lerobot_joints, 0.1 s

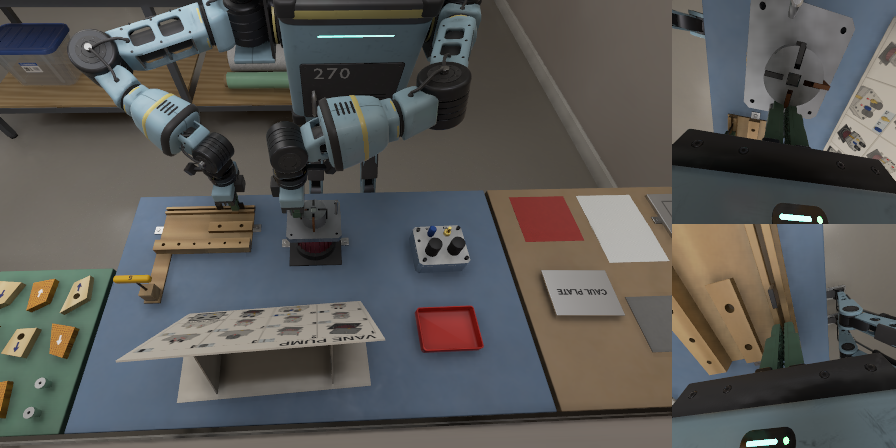R joints 101 73 -113 128 69 -68 -29, 326 -334 857, 0 0 -100, -100 2 0, 4. L joints 111 -14 -100 67 -83 82 -10, 436 -150 980, 0 1 -100, 100 -1 0, 4. Torso joints 473. Base. Camera 880 -94 1643, -52 5 -85, 6 100 2
{"right_j1.pos": 101.1, "right_j2.pos": 73.2, "right_j3.pos": -113.5, "right_j4.pos": 128.5, "right_j5.pos": 68.9, "right_j6.pos": -68.5, "right_j7.pos": -29.1, "right_grip.pos": 3, "left_j1.pos": 111.4, "left_j2.pos": -13.8, "left_j3.pos": -99.9, "left_j4.pos": 67.2, "left_j5.pos": -82.6, "left_j6.pos": 82.0, "left_j7.pos": -10.5, "left_grip.pos": 3, "t1.pos": 473.0, "forward.pos": 0.0, "left.pos": 0.0, "turn_left.pos": 0.0}

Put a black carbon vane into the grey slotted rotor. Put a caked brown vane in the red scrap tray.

{"right_j1.pos": 101.7, "right_j2.pos": 73.5, "right_j3.pos": -113.1, "right_j4.pos": 129.1, "right_j5.pos": 69.5, "right_j6.pos": -69.3, "right_j7.pos": -29.2, "right_grip.pos": 0, "left_j1.pos": 112.3, "left_j2.pos": -13.8, "left_j3.pos": -99.2, "left_j4.pos": 67.3, "left_j5.pos": -82.0, "left_j6.pos": 82.8, "left_j7.pos": -10.5, "left_grip.pos": 0, "t1.pos": 473.0, "forward.pos": 0.0, "left.pos": 0.2, "turn_left.pos": 0.0}
